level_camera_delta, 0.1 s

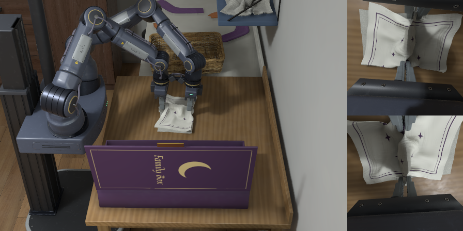R -74 1345 1803, 0 100 1, -11 1 -99, 8. L 41 1341 1782, -9 100 0, 10 1 99, 3. Base. Camera 1382, -1 61 79, 100 2 0

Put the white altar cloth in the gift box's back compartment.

R505507499500500500497 L500500500500500500501
